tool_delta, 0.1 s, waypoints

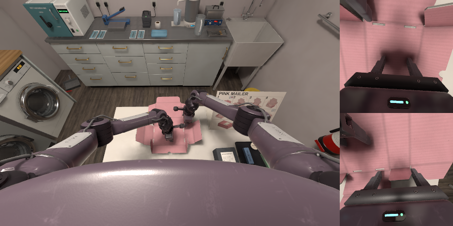R 107 794 395, -11 99 0, -2 0 100, 84. L 12 823 286, 17 99 0, 1 0 -100, 59. Base. Head 0 60. Camera 839, 0 87 50, 100 0 0

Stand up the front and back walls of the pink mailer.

R502482481500500502499 L497502510500500500501 B501500500 E502498
